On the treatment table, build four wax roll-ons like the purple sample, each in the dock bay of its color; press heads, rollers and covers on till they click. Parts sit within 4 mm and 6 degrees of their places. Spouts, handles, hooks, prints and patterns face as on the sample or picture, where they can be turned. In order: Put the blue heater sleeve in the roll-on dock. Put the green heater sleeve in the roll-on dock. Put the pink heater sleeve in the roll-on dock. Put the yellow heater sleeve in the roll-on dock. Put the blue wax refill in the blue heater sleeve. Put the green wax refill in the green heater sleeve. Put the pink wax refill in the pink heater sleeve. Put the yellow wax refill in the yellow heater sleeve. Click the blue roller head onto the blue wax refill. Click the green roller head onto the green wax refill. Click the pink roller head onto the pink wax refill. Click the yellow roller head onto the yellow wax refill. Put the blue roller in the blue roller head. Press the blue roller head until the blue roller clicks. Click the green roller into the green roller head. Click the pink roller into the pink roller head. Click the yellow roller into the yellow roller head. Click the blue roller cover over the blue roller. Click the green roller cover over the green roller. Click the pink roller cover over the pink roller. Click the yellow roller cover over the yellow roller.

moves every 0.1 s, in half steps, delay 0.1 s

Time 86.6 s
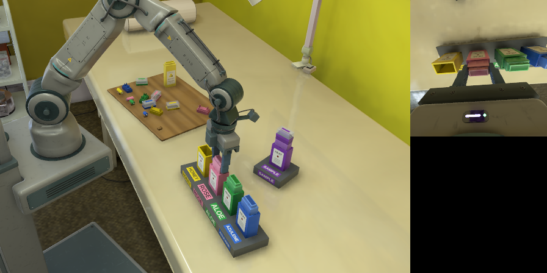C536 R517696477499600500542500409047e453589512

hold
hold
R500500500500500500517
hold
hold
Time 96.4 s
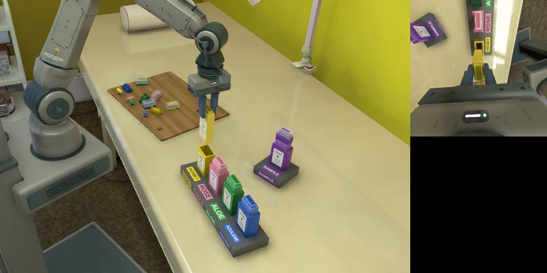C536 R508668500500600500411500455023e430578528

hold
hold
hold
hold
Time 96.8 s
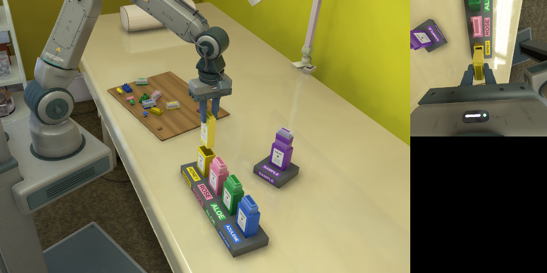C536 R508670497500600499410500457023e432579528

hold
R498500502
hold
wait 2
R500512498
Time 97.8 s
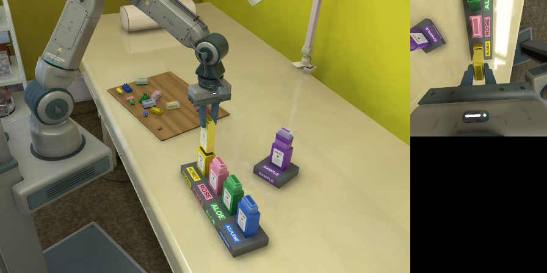C536 R508674496500600499410500457023e434580529

R500526500
R500544500
R500562500
R502574500
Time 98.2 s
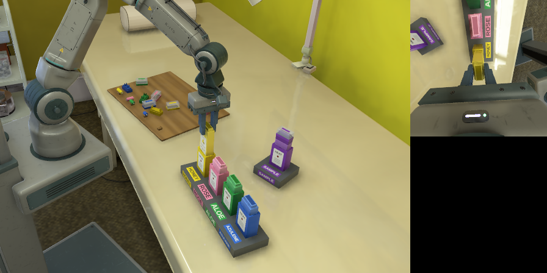C536 R508682496500600499410500457023e436582529

R500574500
R500556500
R500534500
R500514500
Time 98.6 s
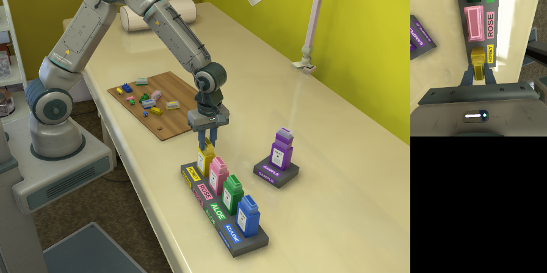C536 R508695496500600499410500457023e443586531

hold
R500500500
hold
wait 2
R500498500500500500517
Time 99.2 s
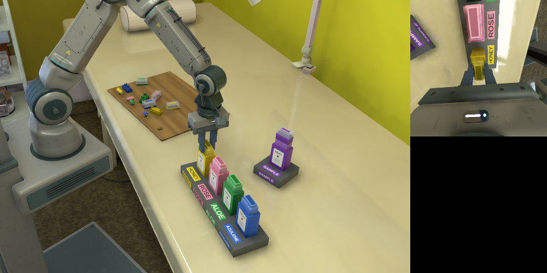C536 R508697496500600499410500457023e445587531

hold
hold
hold
R498488500
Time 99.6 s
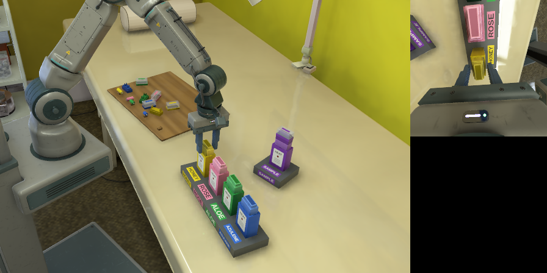C536 R508696496500600499410500457040e445587531

R498464500
R490446515
R472442543
R455458571500498502500
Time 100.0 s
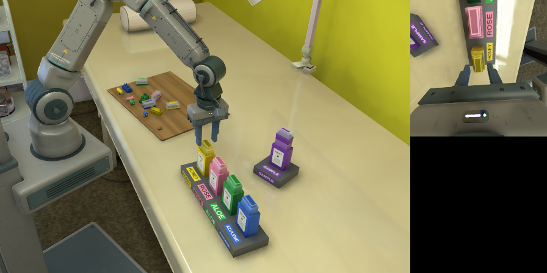C536 R508690497501600499410500457040e440584530

R445480588500496500500e428472518
R440500595500496500500
R438506597500496500500
R438506597500496502500
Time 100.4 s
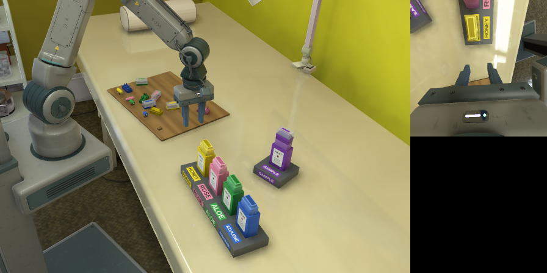C536 R496685517501600499411500455040e425578533

R438506597500494502500
R438508599
R438508597500496500500
R440510597500494500500
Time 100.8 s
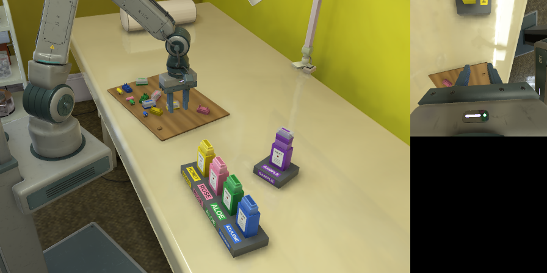C536 R483686537500600499412500452040e414575534

R438512597502494502500
R438514597502494502492
R438516595
R440518597500496500500
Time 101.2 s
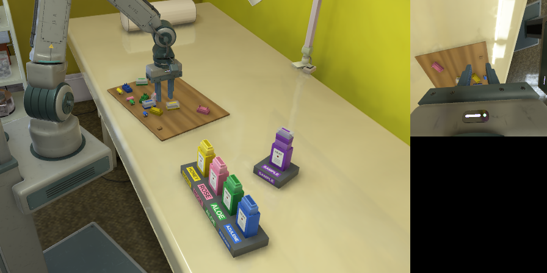C536 R470689557500600499414500449032e407574536

R440520597500496500500
R440522597502494500500e473514545
R440524595502494500500
R440526595
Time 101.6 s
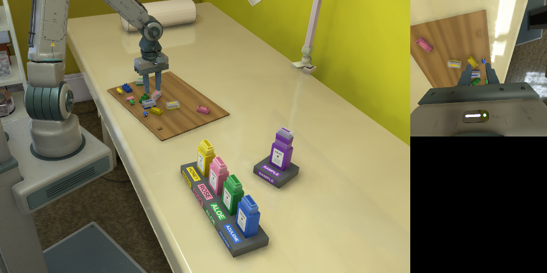C536 R460693574500600499416500446032e401576543

R440528595500496502500
R440530595500494502500
R440530595
R440530593502496500500
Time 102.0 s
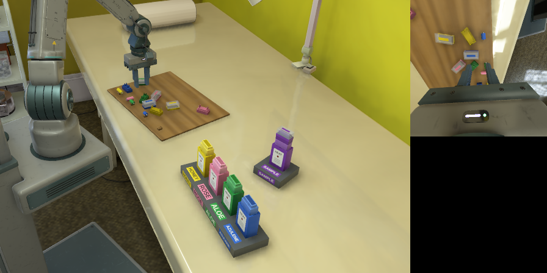C536 R446699597500600499418499443032e396581554

R440530593502494500500
R442530593
R442532593502496500500
R450534580
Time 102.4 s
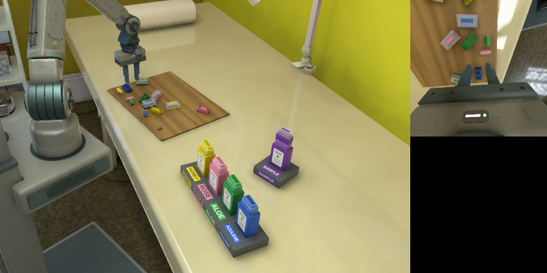C536 R434706616500600499419500441032e390588565

R464536558500498500500
R479528532
R491514513
hold
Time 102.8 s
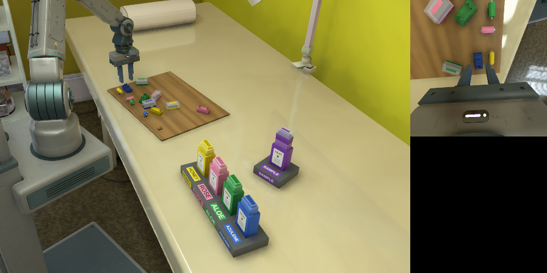C536 R427712627500600499420500440032e386596574

hold
hold
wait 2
R502498498
hold
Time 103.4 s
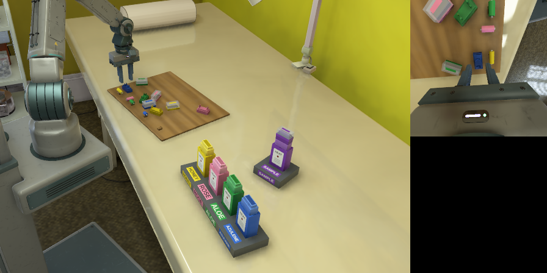C536 R427712627500600499420500440032e386596574

hold
hold
R502518500
R502538502
